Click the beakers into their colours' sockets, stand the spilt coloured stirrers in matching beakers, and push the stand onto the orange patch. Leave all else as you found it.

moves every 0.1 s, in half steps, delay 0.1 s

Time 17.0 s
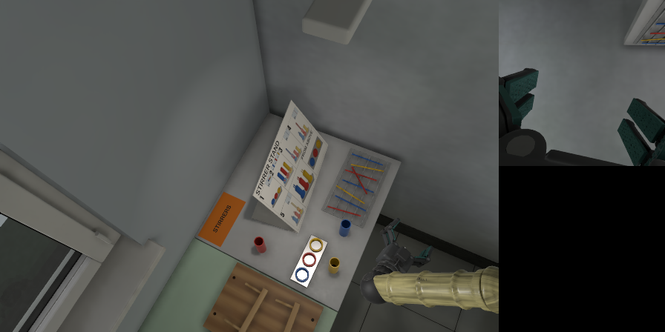C562 R585812340561534572430482569112e627703275

hold
R500498500
R500494500e500494500
R500486500e500486500
R499480497e499478502
R499474497e499474502
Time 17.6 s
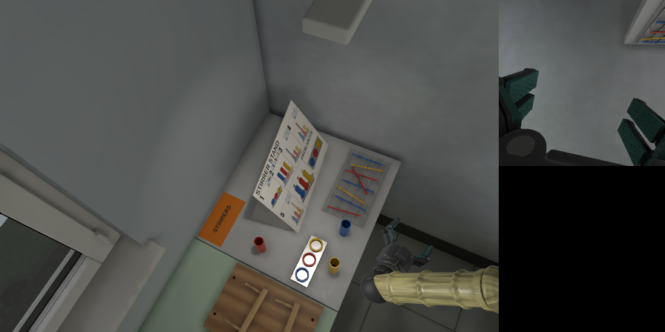C562 R585810340561534572430482569112e627700275

R500468500e500466500
R500460500e500462500
R500454500e501458498
R500450500e505456496
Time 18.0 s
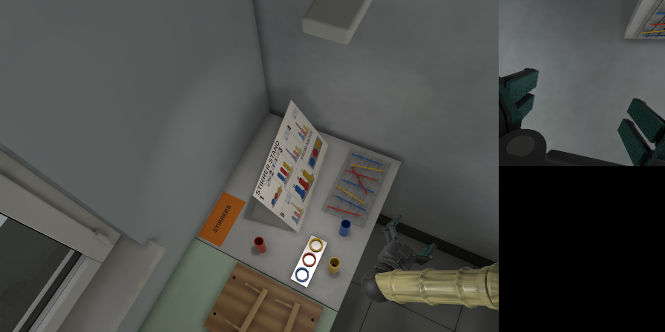C562 R585802340561534572430482569112e627692275

R500450500e505456496
R500454500e504456497
R500458500e500458500
R500460500e497458501
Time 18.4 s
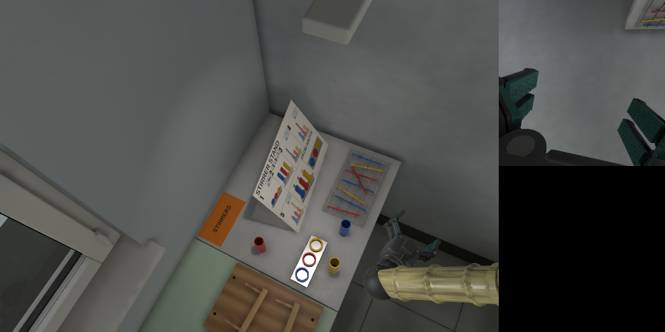C562 R585793340561534572430482569112e628685275

R501456498e500456500
R499456497e500456500
R498456499e500458500
R500460500e498460499
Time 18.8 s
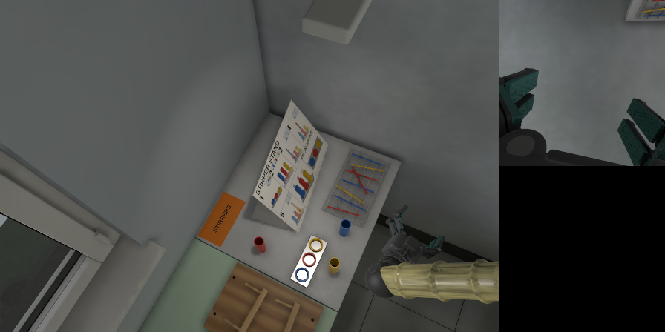C562 R585783340561534572430482569112e628674275

R500460500e498460499
R500458500e500458500
R500458500e500458500
R500460500e499458502
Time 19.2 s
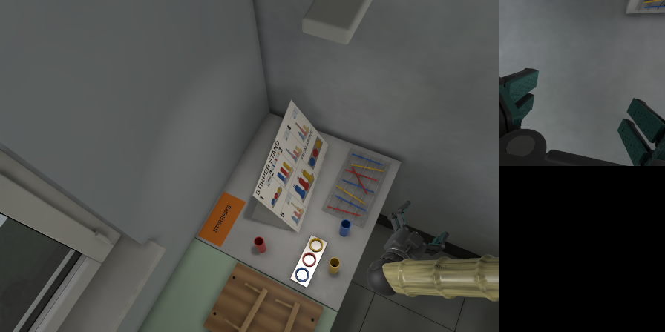C562 R585774340561534572430482569112e628665274

R501458498e500458500
R498456499e500458500
R498458499e500458500
R500460500e499458502
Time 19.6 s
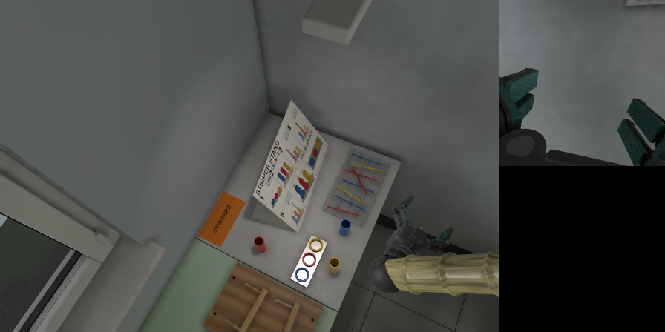C562 R585765340561534572430482569112e628656275

R500456500e500456500
R500456500e500456500
R501454498e501456498
R501458498e500458500
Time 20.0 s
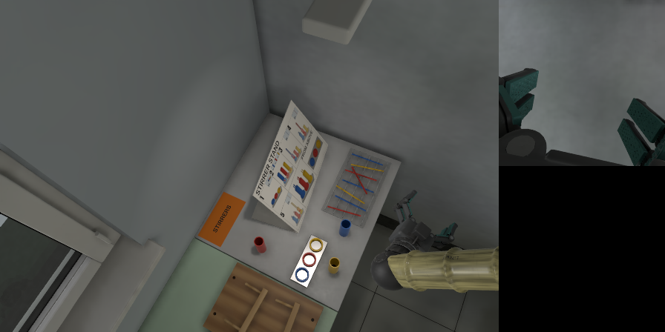C562 R585756340561534572430482569112e628646274

R500456500e501458498
R500458500e500460500
R498460499e499460502
R498458499e500458500
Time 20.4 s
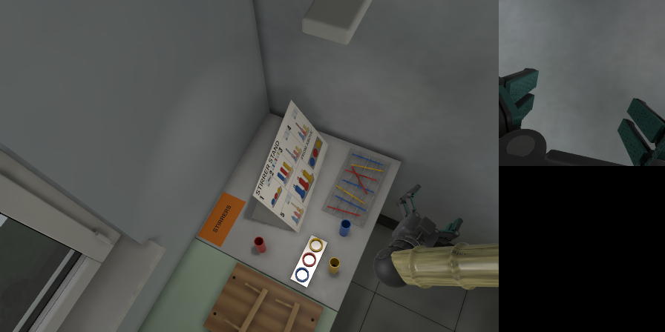C562 R585747340561534572430482569112e628637275

R500460500e498458499
R501458498e500458500
R501458498e500458500
R500458500e500458500
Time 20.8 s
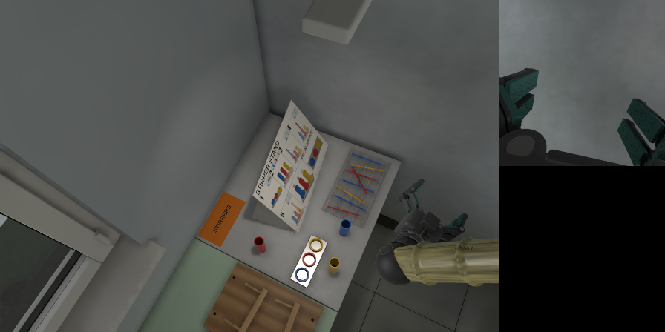C562 R585738340561534572430482569112e628628274

R500458500e500458500
R498456499e500458500
R498456499e500458500
R500460500e499458502
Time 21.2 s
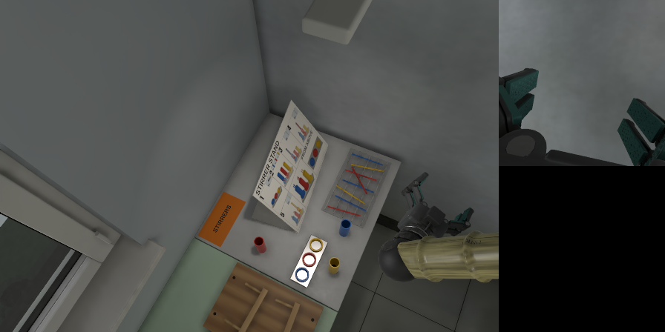C562 R585729340561534572430482569112e628619274

R500458500e500458500
R500458500e500458500
R501460498e500458500
R501462498e496460503
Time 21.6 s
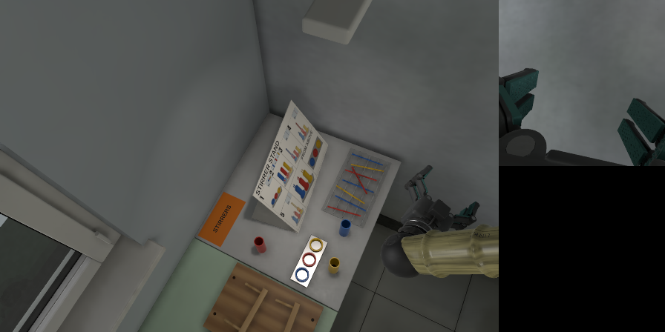C562 R585721340561534572430482569112e628613275

R500466500e493462505
R498474499e493468505
R498482499e496478503
R500486500e500488500
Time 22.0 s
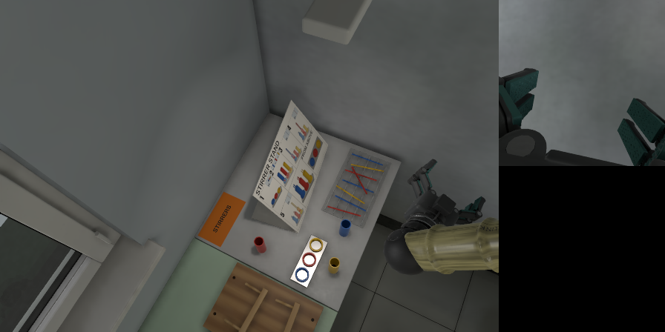C562 R585714340561534572430482569112e627604275

hold
hold
hold
hold
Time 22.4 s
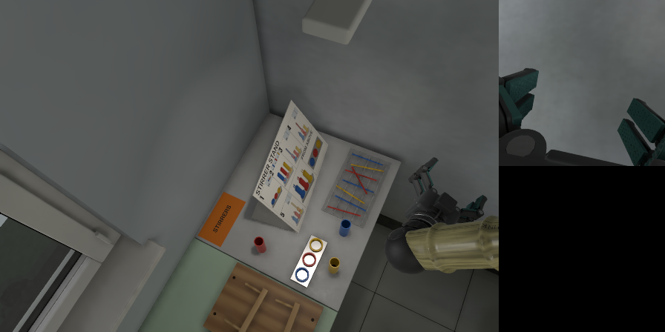C562 R585712340561534572430482569112e627603275

B501500503
B503500512
B507500528
R494500499 B511500544
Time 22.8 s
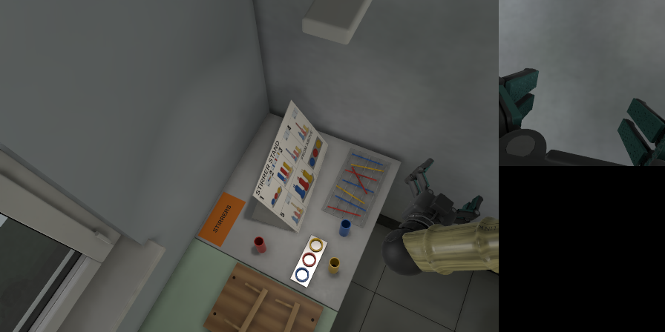C562 R581712339559534573428482567112e625603276

B514501557
R492500498 B517501565
B518501568
B518501569
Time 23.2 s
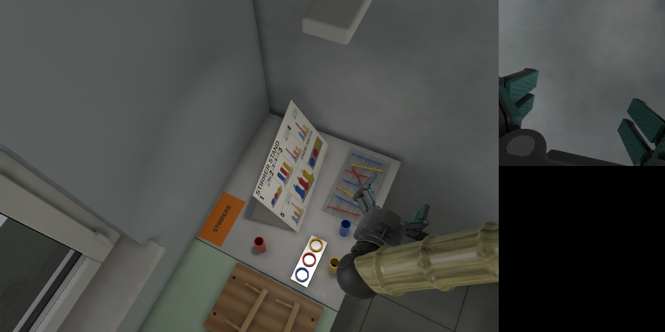C562 R545712332544534583416482551112e600603278

B516501564
B514501555
B511501541
R504498500 B507500526
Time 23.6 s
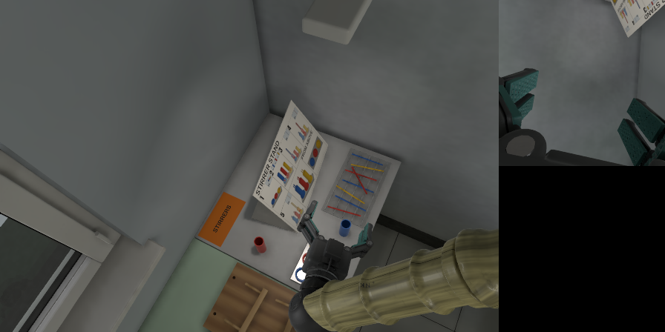C562 R519712321531534589409482538112e584603277

hold
R507498504
hold
hold
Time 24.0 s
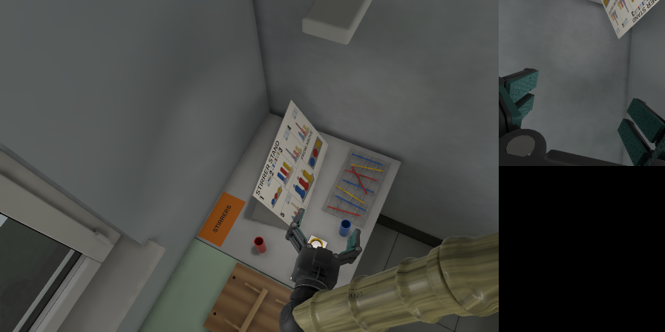C562 R516712319528534590408482535112e579603276

hold
R496506500493496501460
R492510503483490502460
R489514503476486503460
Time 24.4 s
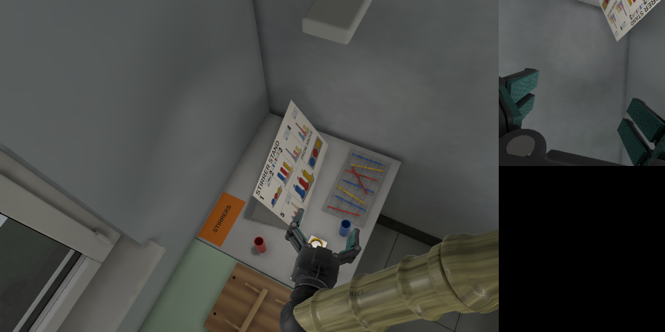C562 R514713319525539589407483533096e582603280

R485518503470484505460
R477524501462478507500e560508592
R472526497456474511500e572516612
R473528495452472513500e577526620
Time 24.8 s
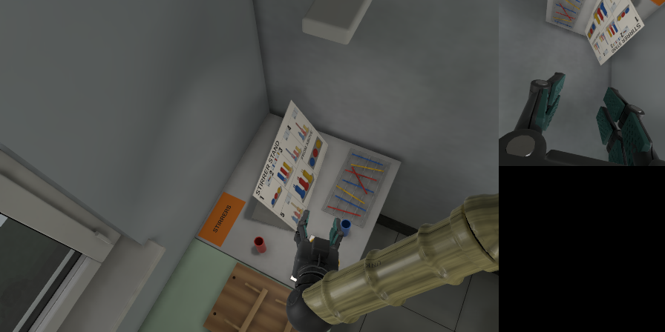C562 R510718319509562578404486523056e594604297

R472526492450470514500e579536620
R470526489450472517500e580548623
R470526484451474520500e575560623
R472528485449476520500e573572624
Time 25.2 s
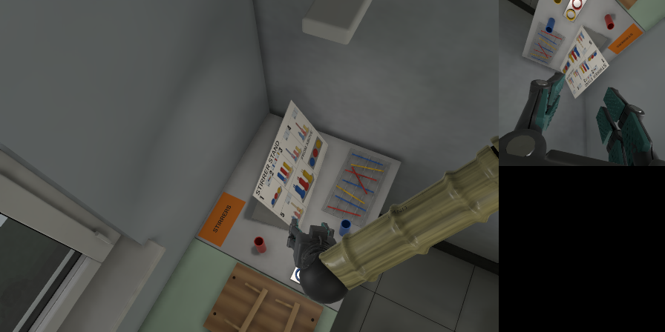C562 R504723317490583555402481511056e606610316

R475530487448478522500e569584622
R478536491447484524500e564596619
R480542492447488524500e559608612
R483554493445494523500e552616604
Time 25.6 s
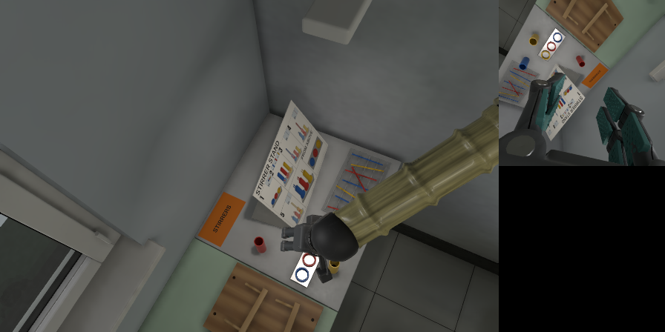C562 R499731315468594513406466508056e622633346

R489564494444502520500e547620595
R495574497444510516500e539622586
R498584499443516513500
R502594501443522509500
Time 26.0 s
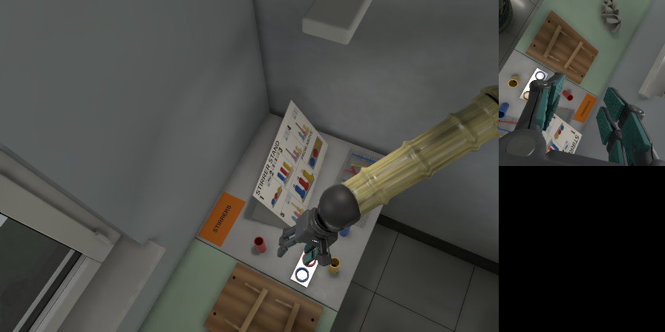C562 R497746314456587479412462528056e630657364

R509602500446526503500
R514608498451530499500
R520612497453534496500
R528616494456538493500e517582527
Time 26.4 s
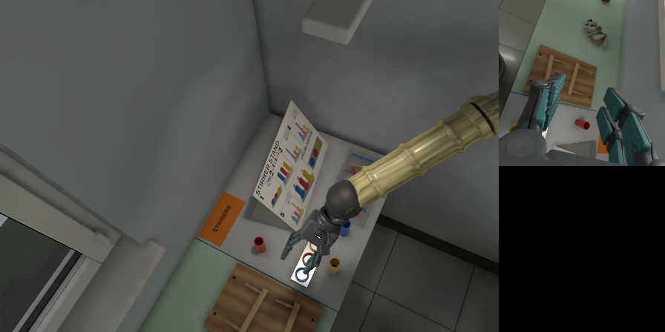C562 R499768314449576459422478558056e634677372

R534616495458540489500e514574521
R539614494461542489500e507550513
R542612493464546486500e498528508
R548606491468546483500e477502501
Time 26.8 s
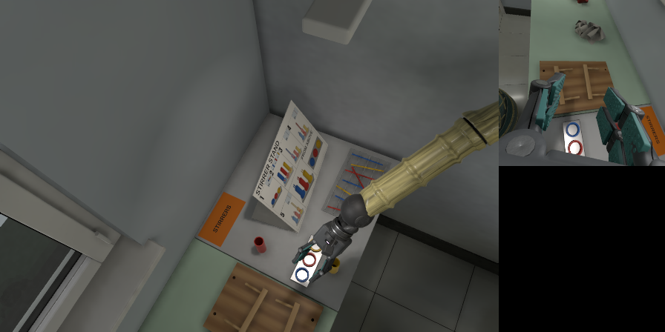C562 R507792314441568456444504582056e635689376

R550600490471546482500
R553592494475550483500
R555584499480552483500e407450479
R553572507485552481500e400454475
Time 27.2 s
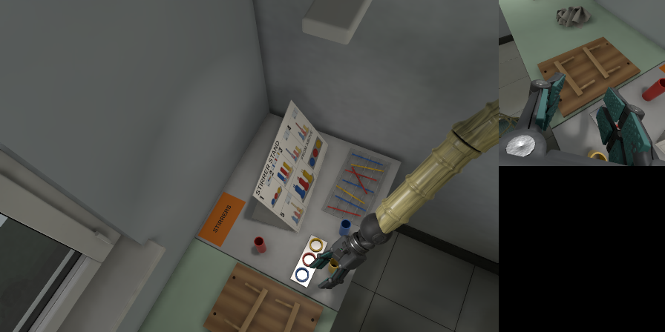C562 R518812312435567466478527594056e622682374

R553566512490552481500e390460472
R549554519499554481500e377458463
R543548525508554480500e374464456
R536536530518552478500e369468447
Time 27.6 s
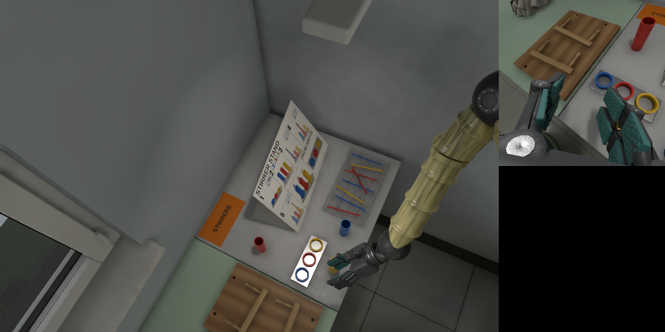C562 R529825317435575490520530593056e599675367

R532528533525548479500
R525520529528538481500
R515512519528530481500
R508506511524520485500
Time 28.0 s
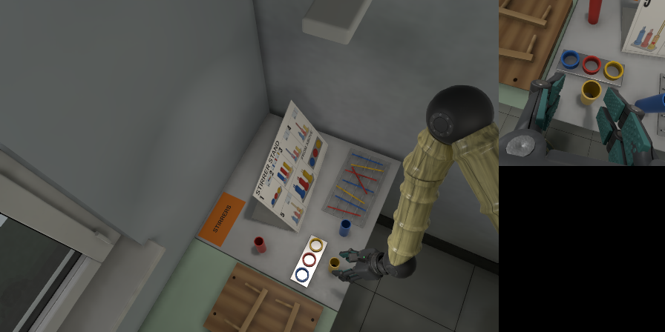C562 R534830323446582518547512587056e579671359

R503502504516512490500
R500500500509506496500
hold
hold
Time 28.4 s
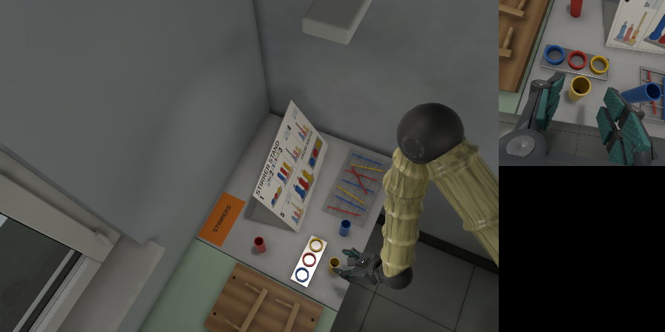C562 R535830324453583531555500584056e563670348

hold
hold
R499500497
hold
hold
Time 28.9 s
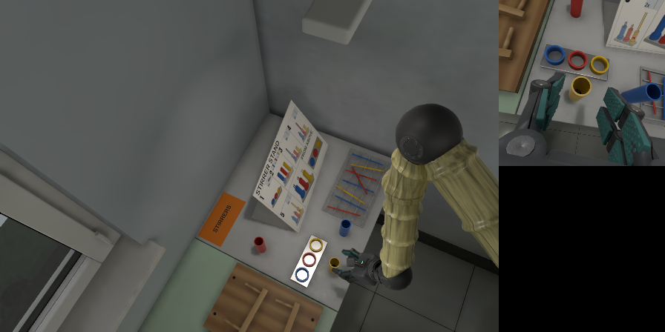C562 R535830324453583531554500584056e563670348

hold
R496510500
R491526504
R484548510
R476564515
